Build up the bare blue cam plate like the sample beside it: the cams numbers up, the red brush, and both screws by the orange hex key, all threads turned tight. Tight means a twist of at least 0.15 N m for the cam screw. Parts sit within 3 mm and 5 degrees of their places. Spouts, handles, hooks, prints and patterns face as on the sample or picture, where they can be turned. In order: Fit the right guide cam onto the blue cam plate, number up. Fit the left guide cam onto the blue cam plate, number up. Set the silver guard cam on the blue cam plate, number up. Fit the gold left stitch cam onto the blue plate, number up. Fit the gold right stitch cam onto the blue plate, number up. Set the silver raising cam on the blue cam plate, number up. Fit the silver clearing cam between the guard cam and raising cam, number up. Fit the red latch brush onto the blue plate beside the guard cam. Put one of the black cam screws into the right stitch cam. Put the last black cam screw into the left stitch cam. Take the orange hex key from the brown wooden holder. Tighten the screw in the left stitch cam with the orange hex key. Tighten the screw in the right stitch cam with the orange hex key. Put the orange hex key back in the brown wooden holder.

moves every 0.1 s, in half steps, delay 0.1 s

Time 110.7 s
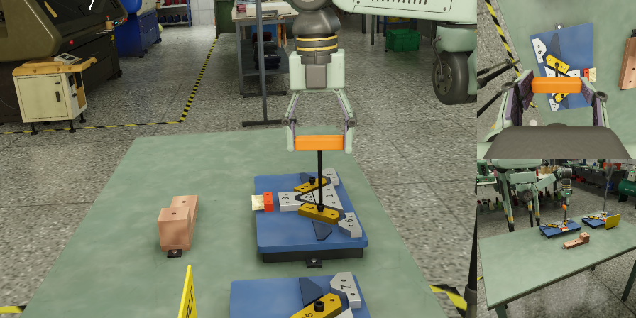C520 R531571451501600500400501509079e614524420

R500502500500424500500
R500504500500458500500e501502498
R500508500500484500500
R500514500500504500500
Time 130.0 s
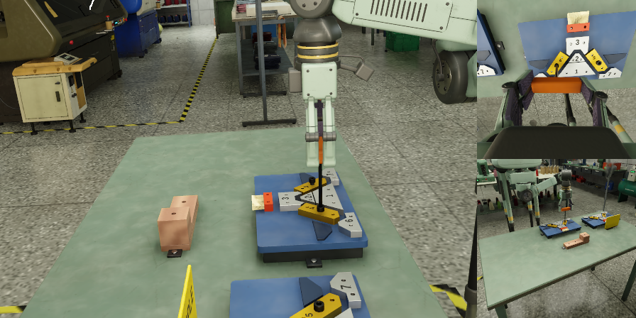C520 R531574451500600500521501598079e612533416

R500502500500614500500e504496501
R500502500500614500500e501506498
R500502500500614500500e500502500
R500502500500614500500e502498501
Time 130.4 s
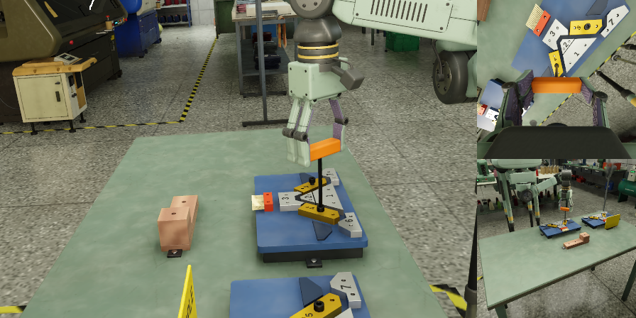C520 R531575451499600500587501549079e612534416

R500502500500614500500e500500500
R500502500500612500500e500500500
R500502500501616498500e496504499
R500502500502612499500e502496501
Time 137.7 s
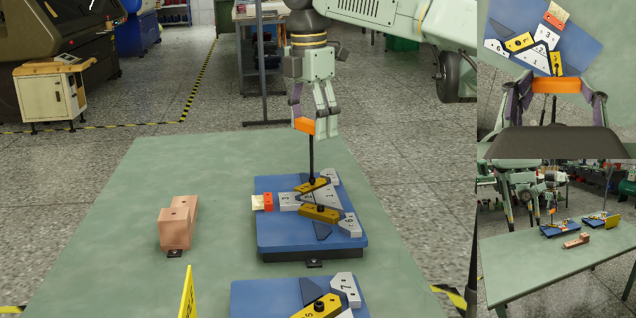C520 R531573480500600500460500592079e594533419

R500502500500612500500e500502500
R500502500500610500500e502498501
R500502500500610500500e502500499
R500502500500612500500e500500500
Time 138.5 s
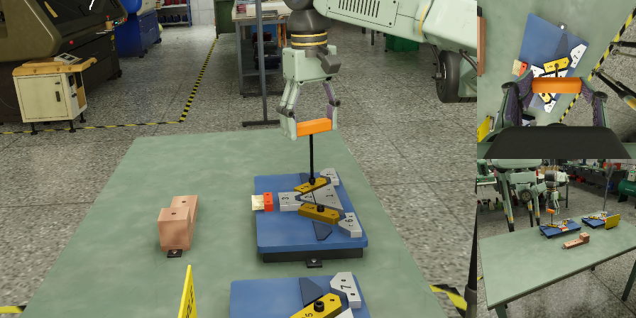C520 R531574480499600500596500528079e595533419

R500502500500610500500e499506498
R500502500500612500500e502498501
R500502500500610500500e500500500
R500502500500612500500e498504499
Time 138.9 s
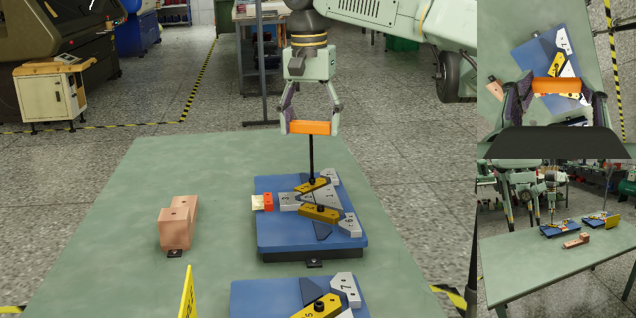C520 R531574480500600501585501447079e595533419

R501502498500610500500e502496501
R501502498500612500500e498504499
R501502498500612500500e498504499
R500502500498612499500e488516499
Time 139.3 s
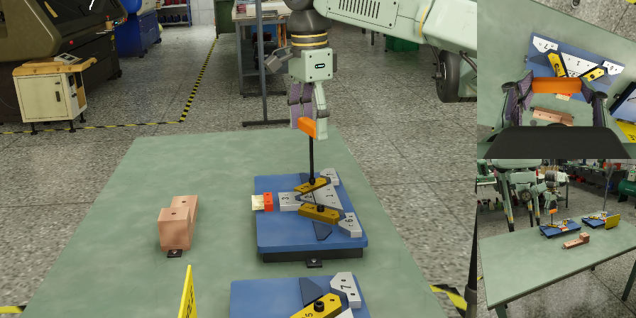C520 R532574480500600501518501402079e595534418

R500502500498604499500e494504500
R500502500501564498500e501490502
R501502498501522498500
hold
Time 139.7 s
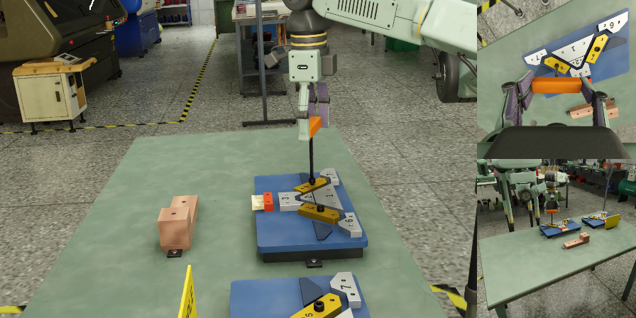C520 R531574480500600501460501408079e594534418

hold
R500490500498494499500
R500482500498480499500
R500484500500442500500e516460511
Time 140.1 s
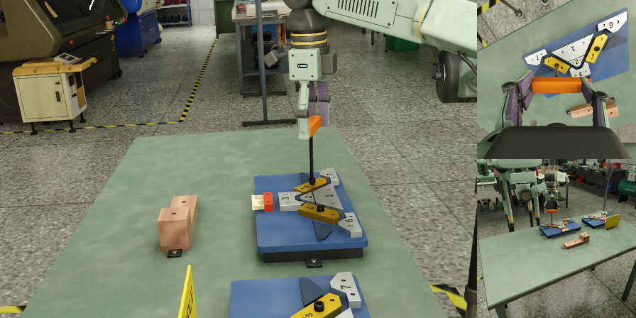C520 R531572480500600500461500408079e594534418

R500492500500406500500e529444514
R500498500500390500500e525454513
R500500500500388500500e514476508
R500500500500386500500e504496501
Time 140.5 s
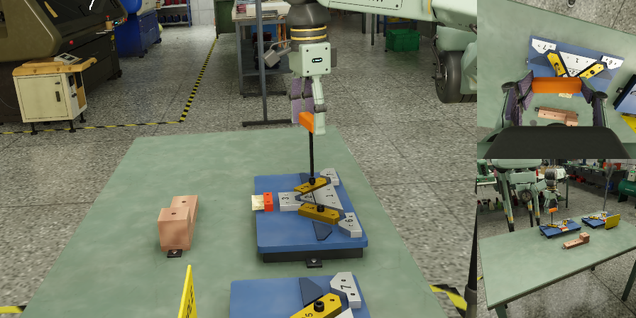C520 R531571480500600500530500404079e598524421

R500500500500386500500e501504498
R500500500500386500500e502496501
R500500500500386500500e502496501
R500498500500388500500e498502499
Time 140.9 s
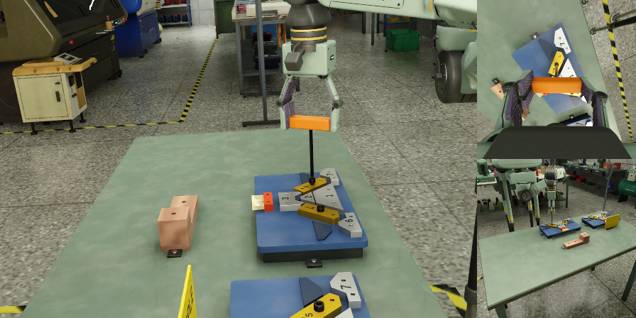C520 R531571480500600501592500461079e599523421

R500500500500386500500e494510498
R500500500498386499500e496502501
R500500500498386499500e499496502
R500498500500386500500e498502499
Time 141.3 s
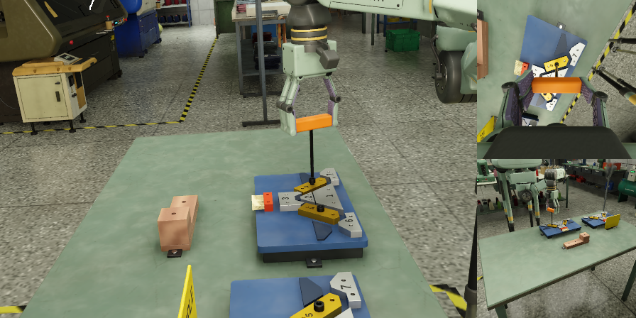C520 R531571480500600500590500544079e599524421

R500500500500386500500e500500500
R500500500500384500500e501494502
R500500500500386500500e500500500
R500500500500386500500e498502499
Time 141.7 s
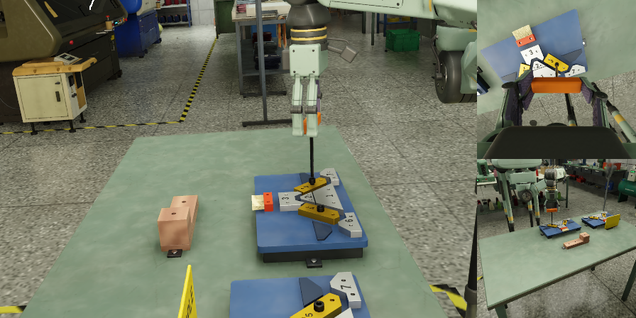C520 R531571480500600500525500597079e599523421

R500500500500388500500e496504499
R500500500500386500500e496502501
R500500500498384499500e497506497
R500500500498384499500e496502499
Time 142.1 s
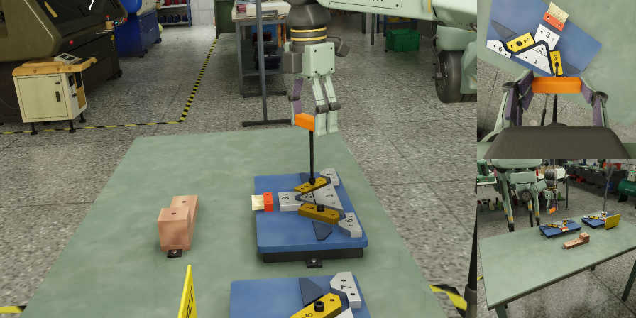C520 R531572480500600500443500582079e599524421

R500498500500386500500e501494502
R500498500499386502500e502498501
R500500500499392502500e502500501
R500504500500426500500
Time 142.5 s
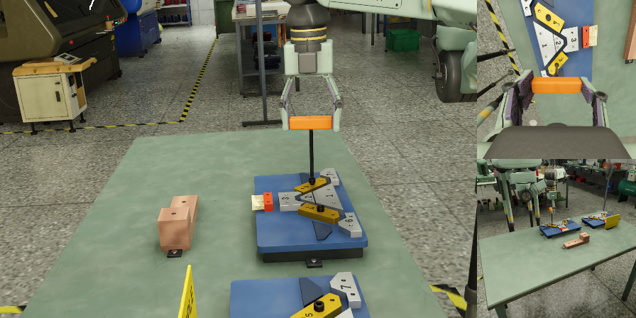C520 R531571480500600500400500510079e598523421

R500506500500460500500e503494503
R500510500500484500500
R500512500500504500500
R501508498500544500500
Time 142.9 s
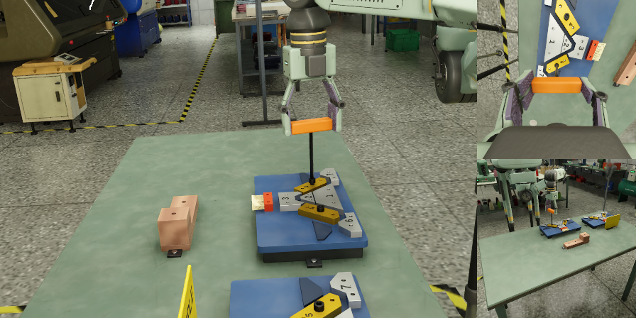C520 R531573480500600500401500483079e599523422

R500502500500586500500
R498502499500608500500e473554486
R498502499500612500500e487524494
R500502500500610500500e497510497
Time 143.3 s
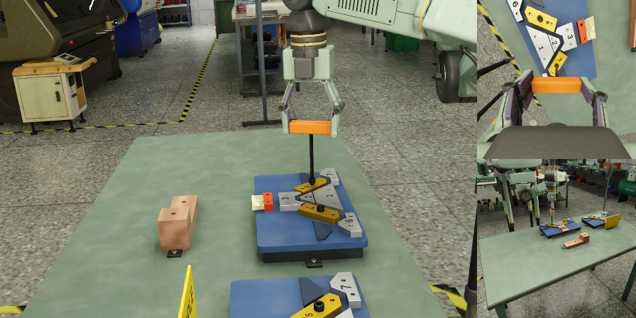C520 R531574480500600500406500535079e595531419

R500502500500610500500e498504499
R500502500500610500500e500500500
R500502500500610500500e498504499
R500502500500610500500e502498501
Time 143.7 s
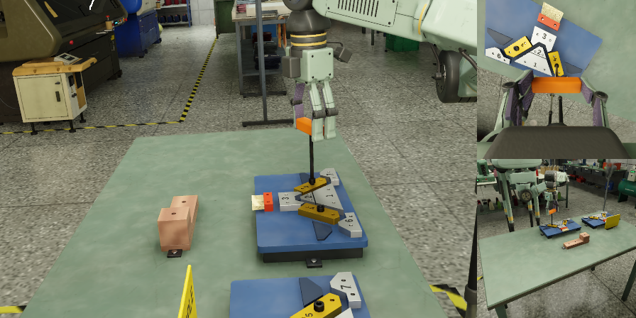C520 R531574480500600500472500596079e594533419

R500502500500610500500e500502500
R500502500500610500500e501504498
R500502500500608500500e501504498
R500502500500610500500e502498501
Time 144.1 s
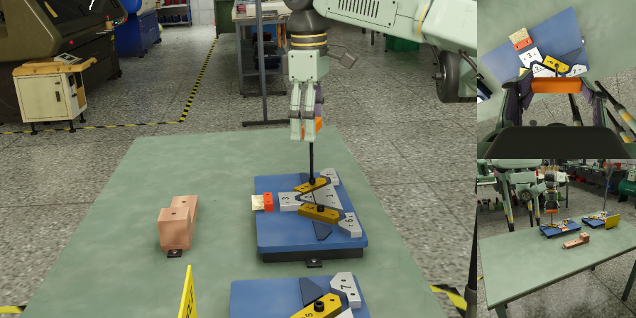C520 R531574480499600500551500586079e594533419

R500502500500612500500e504494501
R500502500500610500500e504494501
R500502500500608500500e499508498
R501502498500610500500e501504498
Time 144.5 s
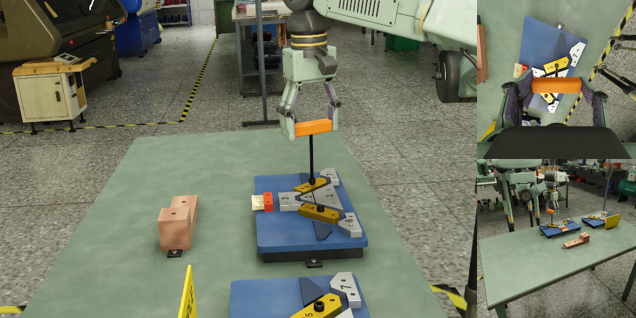C520 R531574480500600500598500520079e595532419

R501502498500610500500e501504498
R501502498500608500500e500502500
R500502500500610500500e500500500
R500502500500610500500e500498500
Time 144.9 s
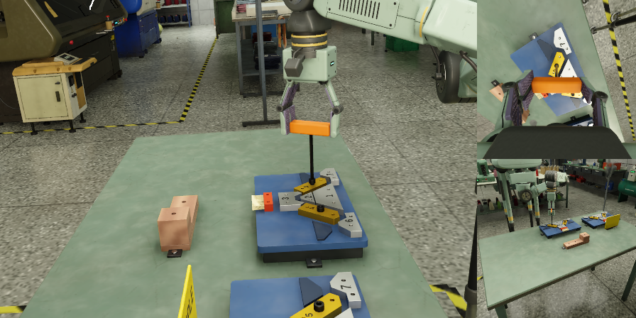C520 R531574480500600501581501441079e595534418

R500502500500610500500e500496500
R500502500500610500500e501492502
R500502500500608500500e496504501
R500502500500610500500e485528496
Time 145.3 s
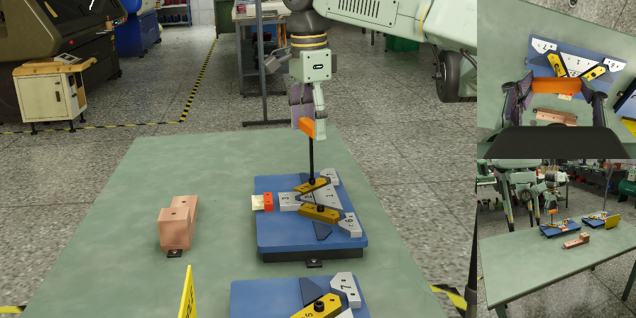C520 R531574480500600501512501401079e595533419

R501502498500602500500e492514498
R501502498500566500500e502498501
hold
R500502500498504499500
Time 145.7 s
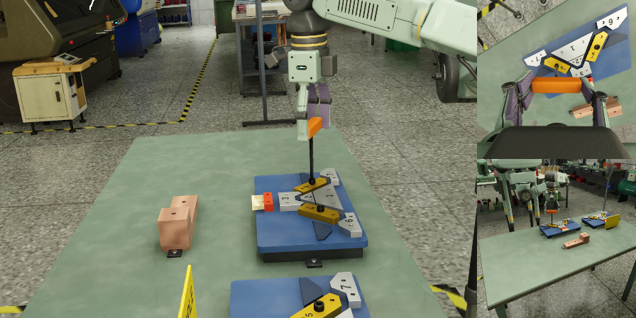C520 R532574480500600501454501411079e594535418

hold
hold
R500492500500492500500
R500482500500480500500
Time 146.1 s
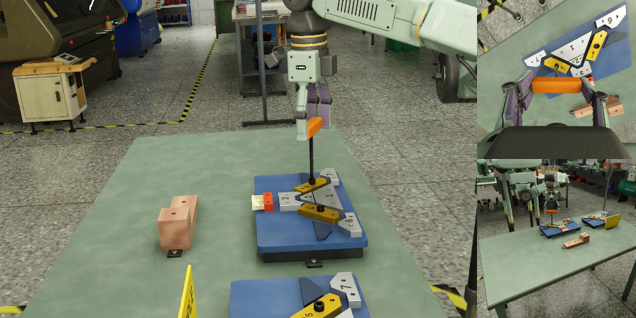C520 R531574480500600500454500411079e594535418

R500482500500444500500e516458511
R500492500500406500500e529442514
R500498500500390500500e529444516
R500500500500388500500e516472509
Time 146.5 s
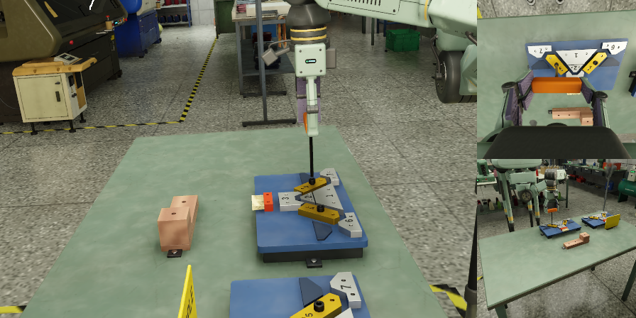C520 R531571480500600500503500400079e597527420

R500500500500384500500e504496501
R500500500500386500500e502500499
R500500500500386500500e504496501
R500500500500386500500e500502500
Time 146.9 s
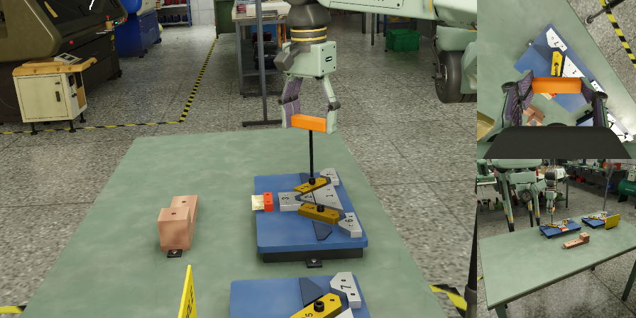C520 R531571480500600501578500437079e599523421

R500500500500384500500e495510496
R500500500500384500500e496504499
R500500500498386499500e499496502
R500500500498384499500e498500501
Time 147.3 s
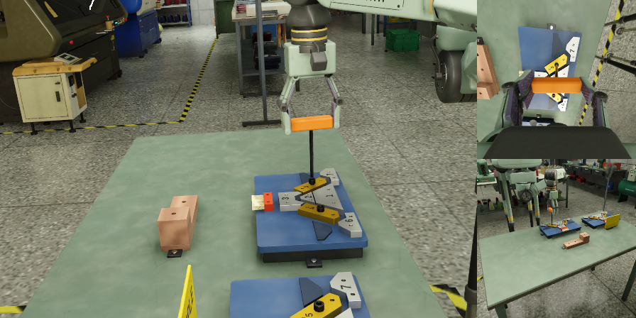C520 R531572480500600500598500519079e599524421

R500498500500386500500e498502499
R498498499500384500500e502494501
R500500500500384500500e500498500
R500500500500386500500e498504499
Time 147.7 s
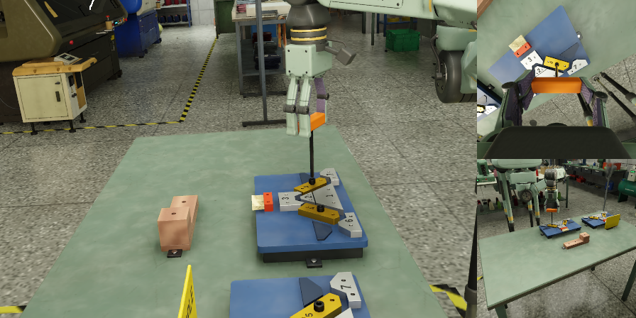C520 R531571480500600500550500587079e599523421

R500500500500384500500e501496502
R500500500500386500500e499498502
R500500500500388500500e495510496
R500500500500388500500e495510496
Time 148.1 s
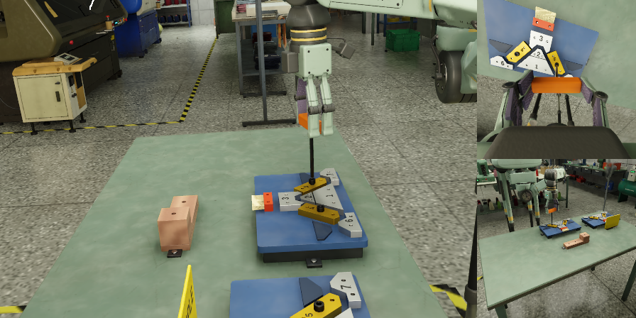C520 R531572480500600500466500594079e599523422

R500500500498388499500e499496502
R500500500498386499500e499496502
R500500500500386500500e499504498
R500500500500392500500e504494501
